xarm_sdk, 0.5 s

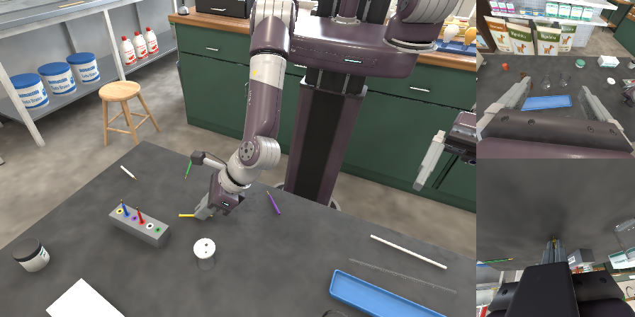R 603 -132 18, 24 -51 -83, 89 45 -1, 5. L 560 295 249, 85 -17 -49, -22 -98 -4, 94. Camera 941 133 542, -68 -34 -65, -46 89 1
right.set_servo_cartesian([603.4, -131.9, 17.8, -179.2, 34.0, 117.0])
right.set_gripper_position(43)
left.set_servo_cartesian([559.7, 294.7, 248.9, -175.9, -60.3, -16.1])
left.set_gripper_position(850)

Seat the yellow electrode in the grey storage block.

right.set_servo_cartesian([603.6, -132.9, 29.6, -179.1, 32.7, 116.6])
right.set_gripper_position(4)
left.set_servo_cartesian([560.5, 294.5, 248.6, -175.8, -60.3, -16.1])
